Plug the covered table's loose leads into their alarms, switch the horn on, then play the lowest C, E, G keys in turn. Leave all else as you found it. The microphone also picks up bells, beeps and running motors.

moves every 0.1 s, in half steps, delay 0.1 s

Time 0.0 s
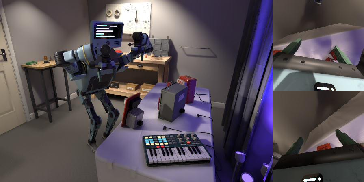C521 R449585536500600500573500568110e374547531 L502565620500600500574501568110e530541686

hold
R500496500 L500496500
R500484500e507512493 L499486501e507506487
R499470501e511512488 L499470501e509504481
R500460500e510500493 L500460500e506492481
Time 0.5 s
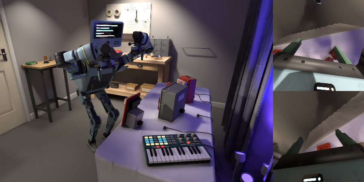C521 R449581536500600500573500569110e375549530 L502561620499600499574501568110e531541684

R500452500499500499500e513490498 L500452500499500499500e500476486
R499450501e511484500 L499450501e496466493
R499458501e510480501 L499458501e494462500
R500460500e509476503 L500460500e493460502
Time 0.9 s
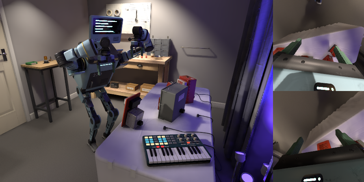C521 R449570536501600500573500568110e377545529 L502550620500600499574501568110e530534682

R501464499e507478501 L501464499e494462500
R500462500e506474503 L500462500e496460502
R500456500e507470504 L500456500e494456503
R500456500e507468504 L500456500e493456502
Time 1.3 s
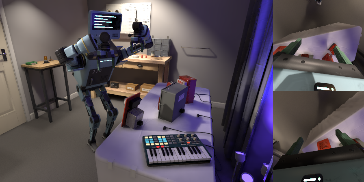C521 R449561536501600500573500569110e378539530 L502541620500600499574501568110e529525683

R500462500e504470504 L500462500e494460503
R500462500e504472504 L500464500e494460503
R500462500e504472504 L500462500e494460503
R500462500e504470504 L500460500e494460500
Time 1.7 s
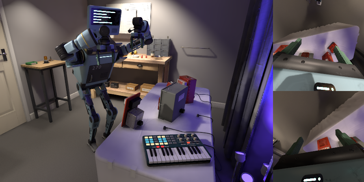C521 R449554536501600500573500569110e379533531 L502534620500600499574501568110e528517683

R501462499e503464506 L501462499e496460502
R501472499e497464506 L501472499e496462504
R501488499501500501500e497476503 L501486499501500501500e500476503
Re501492501 L501498499
